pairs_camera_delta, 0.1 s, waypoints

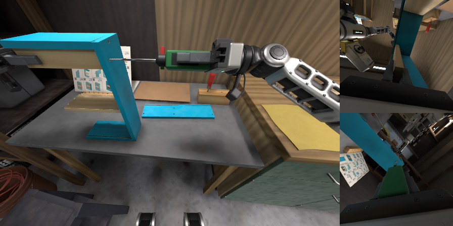R 29 -133 286, -100 -3 3, -4 24 -97, 42. L -347 -145 299, 100 4 -4, 5 -70 71, 16. Base. Head 0 44. Camera 461, 0 -72 -70

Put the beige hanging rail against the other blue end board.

R: position x=-6 y=+1 z=+0 rotation rx=-0.2 ry=+0.6 rz=-0.4 grip=-10 | L: position x=+1 y=-1 z=+0 rotation rx=-0.4 ry=+0.2 rz=-0.2 grip=-16 | base forward=+0 left=+0 turn_left=+0.0 | head pan=+0.0 tilt=-0.4
